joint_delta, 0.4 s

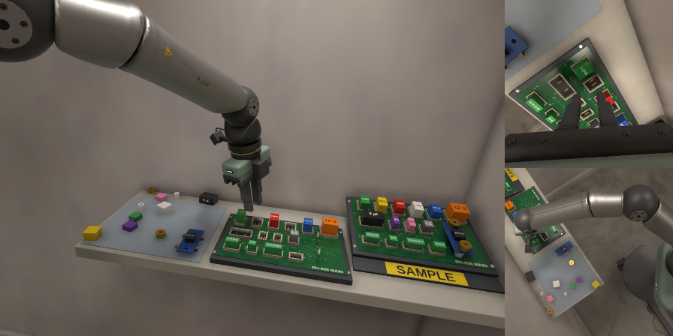R joints 19 48 28 73 -29 54 -89, 712 -44 83, 19 -4 -98, 96 23 17, 24. Torso joints 509. Base. Camera 323 -486 401, 61 70 -37, 77 -63 6

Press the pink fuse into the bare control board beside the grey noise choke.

R423409454658579359848510
